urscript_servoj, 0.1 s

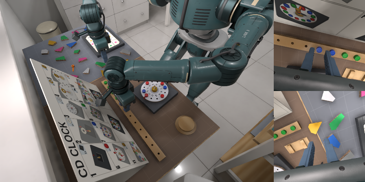R joints 115 41 -116 101 -73 78 74, 463 -195 855, -1 0 -100, -34 -94 1, 25. L joints 89 11 -92 63 -90 88 -137, 559 43 803, 1 1 -100, -17 -99 -1, 25. Torso joints 254. Base. Camera 719 321 1332, -38 -45 -81, -71 70 -6
servoj([1.9990, 0.7206, -2.0299, 1.7676, -1.2828, 1.3613, 1.2923]) # right
rq_move(197) # right
servoj([1.5579, 0.1850, -1.6110, 1.0994, -1.5756, 1.5283, -2.3995]) # left
rq_move(196) # left
set_torso([0.254])
set_base([0.000, 0.000, 0.0000])

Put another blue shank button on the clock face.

servoj([1.5394, 0.1833, -1.6198, 1.0961, -1.5860, 1.5094, -2.3995]) # left
set_base([0.000, 0.000, 0.0001])
